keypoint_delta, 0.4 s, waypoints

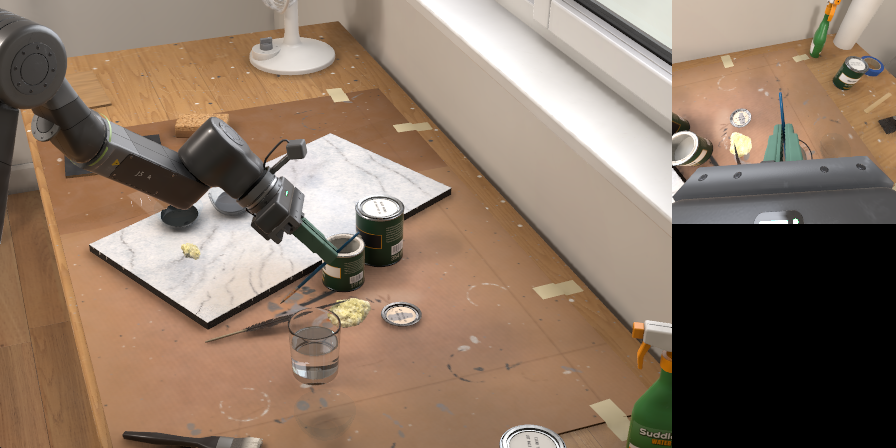R -19 899 1377, 71 69 -14, -4 -16 -99, 4. Camera 1098, 0 53 85, 100 1 0

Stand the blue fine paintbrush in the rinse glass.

R492506482530459481527461490
